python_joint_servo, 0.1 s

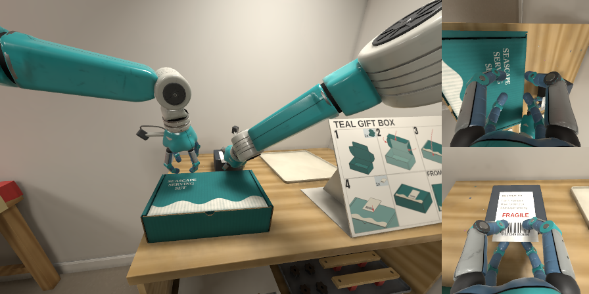R joints 82 18 -114 56 29 -36 -115, 695 -102 81, 81 6 -58, -38 -71 -60, 36, tips 0 -25 123, 25 0 123, 0 25 123, -25 0 123. L joints 80 25 -80 76 68 -73 -65, 561 57 140, 32 -1 -95, 67 70 22, 44, tips 0 29 123, 29 0 123, 0 -29 123, -29 0 123. Torso joints 553. Base. Camera 169 -9 337, 93 -9 -35, -10 -100 0
right.servo_j([1.434, 0.310, -1.995, 0.977, 0.510, -0.628, -2.001])
right.gripper.move(0.036)
right.move_thumb(0.000, -0.025, 0.123)
right.move_index(0.025, 0.000, 0.123)
right.move_middle(0.000, 0.025, 0.123)
right.move_ring(-0.025, 0.000, 0.123)
left.servo_j([1.398, 0.438, -1.388, 1.318, 1.178, -1.271, -1.140])
left.gripper.move(0.044)
left.move_thumb(0.000, 0.029, 0.123)
left.move_index(0.029, 0.000, 0.123)
left.move_middle(0.000, -0.029, 0.123)
left.move_ring(-0.029, 0.000, 0.123)
torso.move(0.553)
base.move(0.000, 0.000, 0.000)

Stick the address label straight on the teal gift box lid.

right.servo_j([1.437, 0.310, -1.995, 0.980, 0.512, -0.629, -2.002])
right.gripper.move(0.029)
right.move_thumb(0.000, -0.020, 0.123)
right.move_index(0.021, 0.000, 0.123)
right.move_middle(0.000, 0.019, 0.123)
right.move_ring(-0.020, 0.000, 0.123)
left.move_index(0.028, 0.000, 0.123)
left.move_ring(-0.030, 0.000, 0.124)
